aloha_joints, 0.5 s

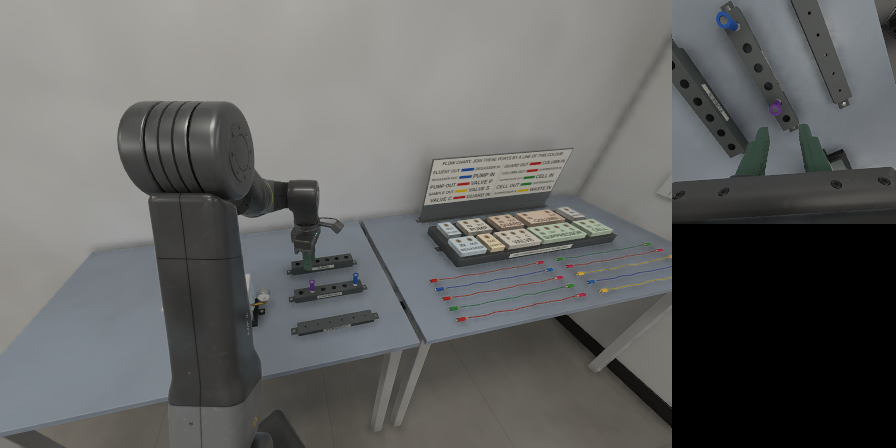R joints 43 32 85 0 63 -81, 371 -381 170, 0 0 -100, -61 79 0, 32. Torso joints 431. Base. Camera -103 -61 691, 62 -55 -56, -67 -74 0
[0.755, 0.563, 1.477, 0.003, 1.100, -1.414, 0.29, 0.431, 0.000, 0.000, 0.000]

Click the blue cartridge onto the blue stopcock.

[0.955, 0.752, 1.335, -0.002, 1.050, -1.612, 0.29, 0.431, 0.000, 0.000, 0.000]
